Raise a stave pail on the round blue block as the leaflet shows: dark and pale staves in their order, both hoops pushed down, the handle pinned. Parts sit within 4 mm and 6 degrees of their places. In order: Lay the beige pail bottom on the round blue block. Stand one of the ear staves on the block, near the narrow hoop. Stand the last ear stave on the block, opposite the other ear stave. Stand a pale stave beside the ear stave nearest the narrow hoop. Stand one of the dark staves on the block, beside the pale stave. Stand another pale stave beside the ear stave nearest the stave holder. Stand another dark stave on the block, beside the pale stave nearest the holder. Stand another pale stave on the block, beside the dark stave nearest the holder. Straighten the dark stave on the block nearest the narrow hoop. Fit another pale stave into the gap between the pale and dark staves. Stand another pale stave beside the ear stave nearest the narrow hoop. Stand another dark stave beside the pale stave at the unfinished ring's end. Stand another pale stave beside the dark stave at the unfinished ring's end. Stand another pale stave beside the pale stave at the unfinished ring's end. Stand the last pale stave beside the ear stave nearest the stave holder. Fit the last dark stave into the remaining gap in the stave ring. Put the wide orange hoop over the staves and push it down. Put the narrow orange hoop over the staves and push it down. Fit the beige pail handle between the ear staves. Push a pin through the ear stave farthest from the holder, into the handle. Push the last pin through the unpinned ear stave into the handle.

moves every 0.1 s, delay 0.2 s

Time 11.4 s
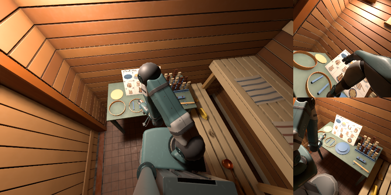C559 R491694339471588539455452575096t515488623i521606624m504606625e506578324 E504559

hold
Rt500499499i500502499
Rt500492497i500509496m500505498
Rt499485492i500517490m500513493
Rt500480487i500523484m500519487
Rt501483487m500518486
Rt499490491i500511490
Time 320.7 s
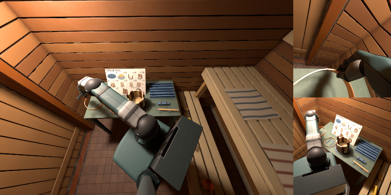C556 R352699386505600496419506558000t514541624i523551626m507554625e436594331 E445556

R524444504499503499500
R537451506499504499500
R549465507499506498500
R558479509498507498500
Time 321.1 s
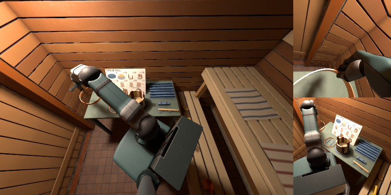C556 R357676387505600496420507559000t514541624i523551626m507553625e441578330 E445556

R562491510498508498500
R563497511499508498500
R565500511499509498500
R565500511498510498500t506526488
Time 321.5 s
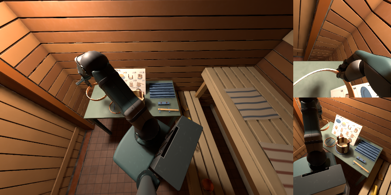C556 R381666390506600494426508567000t514541624i523551626m507554625e455560328 E445556

R565500511498510498500
R565500512498510498500
R566501512498511498500
R566501512498512498500
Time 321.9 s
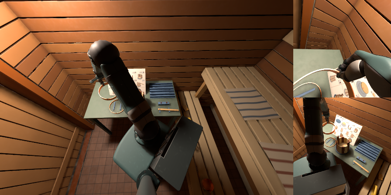C556 R408665395507599492437510577000t514541624i523551626m507553625e467551328 E445556

R566500512498512498500
R566500512499512498500
R567500512499513499500
R566501511498513499500
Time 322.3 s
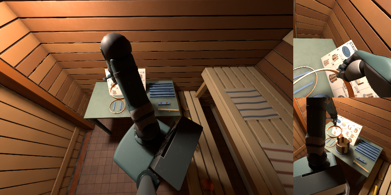C556 R435666399507599489452513587000t514541624i523551626m507553625e479546328 E445556

R561503510498512499500i498488495m498489494
R552507509499511499500
R534513506499507499500
R517516504
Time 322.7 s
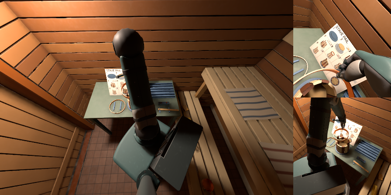C556 R461666403505599486469515594000t514541624i523551626m506553625e489544329 E445556

R507511502
hold
hold
hold
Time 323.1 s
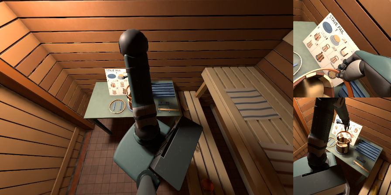C556 R470671405505599485475516596000t515541624i525551626m504553624e491546332 E445556

hold
hold
R503503501498505502500
R505506502497510504500
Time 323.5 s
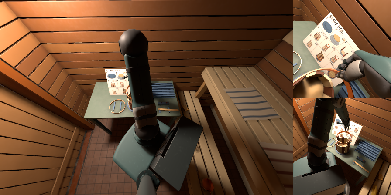C556 R471671405505599485475516596000t515541624i525551626m504553624e491546333 E445556

R506508503496513505500
R507509503496514505500
R507508502497509503500
R505506502499504501500
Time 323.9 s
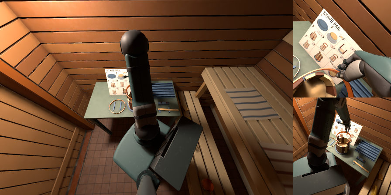C556 R472674406497598480489519598000t515541624i525551626m504553624e492548336 E445556

R502506501t504527487i496487494m501491495
R500507500
R497506499500499500500
R495505499
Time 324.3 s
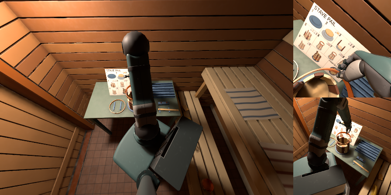C556 R474677406494598479495520598000t515541624i525551626m504553624e492549338 E445556

R496505499500499500500
R497506500500499499500
R497508499500497499500
R497508498501494498500
